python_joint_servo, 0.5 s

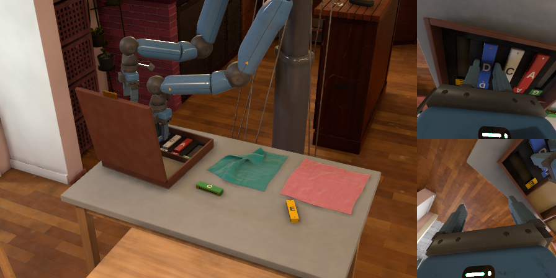R joints -2 15 93 0 -104 2, 537 -198 928, 8 0 -100, 0 100 0, 94. L joints -32 18 68 0 -86 67, 472 -33 817, 0 0 -100, -57 82 0, 32. Torso joints 766. Base. Camera 1011 1687 1875, -34 -78 -52, -91 41 -2
right.servo_j([-0.042, 0.253, 1.630, -0.007, -1.807, 0.039])
right.gripper.move(0.094)
left.servo_j([-0.564, 0.321, 1.185, 0.004, -1.507, 1.175])
left.gripper.move(0.032)
torso.move(0.766)
base.move(0.000, 0.000, 0.000)

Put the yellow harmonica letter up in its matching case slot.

right.servo_j([-0.043, 0.253, 1.631, -0.008, -1.808, 0.041])
left.servo_j([-0.483, 0.172, 1.561, -0.001, -1.736, 1.144])
left.gripper.move(0.044)
